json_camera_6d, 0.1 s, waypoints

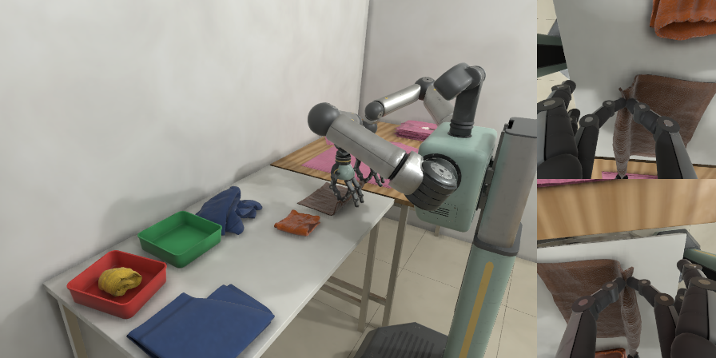R 429 -3 1657, 3 92 39, 80 21 -56, 0, tips 0 -10 145, 23 77 145, 0 7 148, -23 84 143. L 293 72 1489, 3 92 39, -79 -21 57, 0, tips 0 9 145, 23 -78 145, 0 -7 148, -23 -78 145. Base. Camera 764, 0 -91 -41
{"right": {"position": [0.429, -0.003, 1.657], "rotation": [0.595, -0.332, 0.732, 0.803, 0.210, -0.558], "gripper": 0.000, "thumb": [0.000, -0.010, 0.145], "index": [0.023, 0.077, 0.145], "middle": [0.000, 0.007, 0.148], "ring": [-0.023, 0.084, 0.143]}, "left": {"position": [0.293, 0.072, 1.489], "rotation": [-0.606, 0.325, -0.726, -0.795, -0.210, 0.569], "gripper": 0.000, "thumb": [0.000, 0.009, 0.145], "index": [0.023, -0.078, 0.145], "middle": [0.000, -0.007, 0.148], "ring": [-0.023, -0.078, 0.145]}, "base": [0.000, 0.000, 0.000]}

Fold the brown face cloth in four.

{"right": {"position": [0.410, -0.021, 1.665], "rotation": [0.595, -0.333, 0.731, 0.803, 0.221, -0.553], "gripper": 0.000, "thumb": [0.000, 0.017, 0.130], "index": [0.023, 0.077, 0.145], "middle": [0.000, -0.031, 0.120], "ring": [-0.023, 0.089, 0.140]}, "left": {"position": [0.276, 0.055, 1.497], "rotation": [-0.605, 0.330, -0.725, -0.796, -0.220, 0.564], "gripper": 0.000, "thumb": [0.000, -0.018, 0.130], "index": [0.023, -0.078, 0.144], "middle": [0.000, 0.032, 0.120], "ring": [-0.023, -0.078, 0.145]}, "base": [0.000, 0.000, 0.000]}
